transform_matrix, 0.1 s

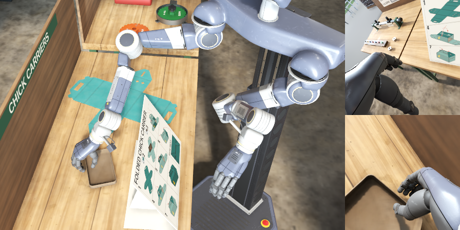R 624 -312 890, 0 0 -100, 93 -37 0, 26, tips 15 25 124, 21 65 126, 4 67 125, -12 69 121, -28 68 109. L 420 189 1097, 0 0 -100, -100 0 0, 96, tips 15 12 123, 21 -106 124, 4 -106 125, -13 -107 122, -28 -104 102. Base. Camera 1146 629 2199, -52 -49 -70, -71 71 3
right matrix: 0.366 0.930 -0.002 0.624 0.930 -0.366 0.001 -0.312 0.000 -0.002 -1.000 0.890; gripper: 0.026; thumb: 0.015 0.025 0.124; index: 0.021 0.065 0.126; middle: 0.004 0.067 0.125; ring: -0.012 0.069 0.121; little: -0.028 0.068 0.109
left matrix: 0.000 -1.000 -0.003 0.420 -1.000 0.000 0.001 0.189 -0.001 0.003 -1.000 1.097; gripper: 0.096; thumb: 0.015 0.012 0.123; index: 0.021 -0.106 0.124; middle: 0.004 -0.106 0.125; ring: -0.013 -0.107 0.122; little: -0.028 -0.104 0.102
base: 0.000 0.000 0.000

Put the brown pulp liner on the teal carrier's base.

right matrix: 0.366 0.930 0.000 0.625 0.930 -0.366 0.001 -0.311 0.001 -0.001 -1.000 0.881; gripper: 0.017; thumb: 0.015 0.029 0.124; index: 0.021 0.058 0.126; middle: 0.004 0.062 0.125; ring: -0.012 0.065 0.121; little: -0.028 0.063 0.109
left matrix: 0.000 -1.000 -0.002 0.420 -1.000 0.000 0.001 0.189 -0.001 0.002 -1.000 1.097
